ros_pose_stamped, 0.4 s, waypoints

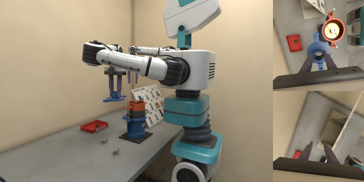R 566 -300 302, 0 0 -100, -97 -26 0, 50. L 441 84 270, 0 0 -100, -100 2 0, 44. Base. Camera -190 880 457, 51 -84 -16, -85 -52 1
right_pose: {position: {x: 0.5659, y: -0.3003, z: 0.3023}, orientation: {x: 0.794, y: -0.608, z: 0.000, w: 0.001}}
right_gripper: {position: 0.0503}
left_pose: {position: {x: 0.4414, y: 0.0844, z: 0.2699}, orientation: {x: -0.699, y: 0.716, z: 0.000, w: 0.002}}
left_gripper: {position: 0.0436}
base: {forward: 0.0000, left: 0.0000, turn_left: 0.000}

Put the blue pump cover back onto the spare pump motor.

right_pose: {position: {x: 0.5657, y: -0.3004, z: 0.3026}, orientation: {x: 0.794, y: -0.609, z: 0.000, w: 0.000}}
left_pose: {position: {x: 0.3772, y: 0.0193, z: 0.2882}, orientation: {x: -0.698, y: 0.716, z: 0.000, w: 0.000}}
left_gripper: {position: 0.0336}
base: {forward: -0.0001, left: 0.0000, turn_left: 0.000}
